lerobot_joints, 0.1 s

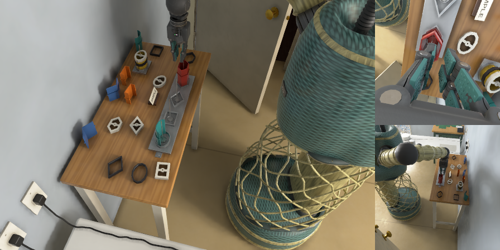R joints 143 46 32 127 -67 -60 -20, 575 -239 1004, -1 1 -100, 97 -23 -1, 17. Torso joints 629. Base. Camera 539 725 1811, 0 -60 -80, -100 -1 1
{"j1.pos": 143.2, "j2.pos": 45.6, "j3.pos": 32.4, "j4.pos": 127.1, "j5.pos": -66.7, "j6.pos": -60.0, "j7.pos": -20.2, "grip.pos": 16, "t1.pos": 629.2, "forward.pos": 0.0, "left.pos": 0.0, "turn_left.pos": 0.0}

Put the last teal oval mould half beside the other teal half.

{"j1.pos": 143.5, "j2.pos": 46.6, "j3.pos": 32.0, "j4.pos": 125.6, "j5.pos": -66.3, "j6.pos": -61.1, "j7.pos": -22.9, "grip.pos": 16, "t1.pos": 629.1, "forward.pos": 0.1, "left.pos": 0.0, "turn_left.pos": 0.0}
